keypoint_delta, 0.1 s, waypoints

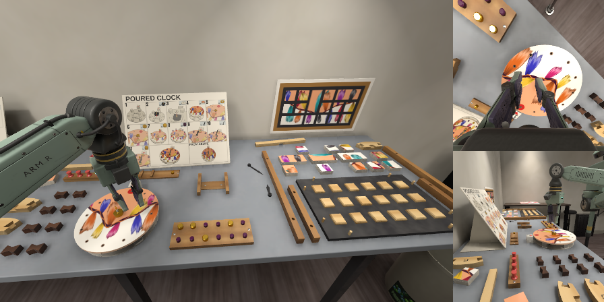R -258 390 344, 0 100 0, -74 0 -67, 25. Base. Camera 1362, 0 55 83, 100 0 0

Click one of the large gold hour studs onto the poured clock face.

R532501495493500506509500492 B500499500
